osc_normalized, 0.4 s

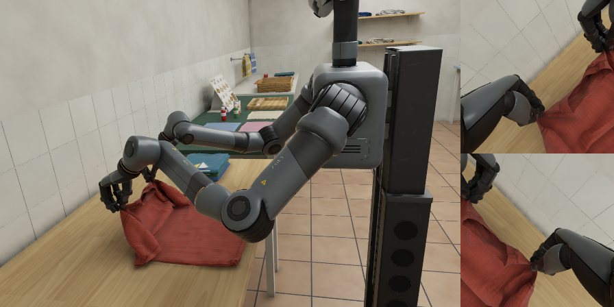R 685 -29 135, 9 3 -100, 97 23 10, 0, tips 17 40 125, 24 54 126, 6 49 124, -13 47 121. L 681 177 139, 9 -1 -100, -98 17 -9, 0, tips 14 -40 123, 23 -47 124, 6 -49 125, -13 -48 121. Base. Camera 132 970 586, 23 -92 -33, -97 -22 -7

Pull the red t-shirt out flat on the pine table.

[0.183, 0.004, -0.144, 0.000, -0.020, -0.071, 1.00, 0.000, 0.000, 0.000, 0.000, 0.000, 0.000, 0.000, 0.000, 0.000, 0.000, 0.000, 0.000, 0.182, 0.003, -0.149, 0.002, -0.015, 0.034, 1.00, 0.000, 0.000, 0.000, 0.000, 0.000, 0.000, 0.000, 0.000, 0.000, 0.000, 0.000, 0.000, 0.000, 0.000, 0.000]
